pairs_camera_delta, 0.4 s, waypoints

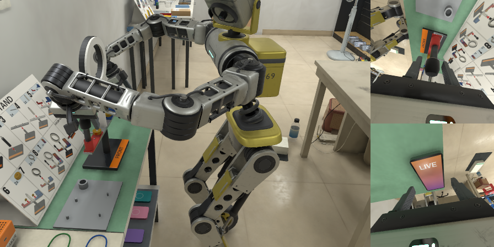R -255 -126 1400, 49 75 44, 3 -52 86, 90. L -285 2 884, 1 48 88, -100 -3 3, 50. Base. Camera 1472, 1 -86 -52

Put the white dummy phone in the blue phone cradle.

R: position x=+0 y=+27 z=+17 | L: position x=+6 y=-37 z=-45
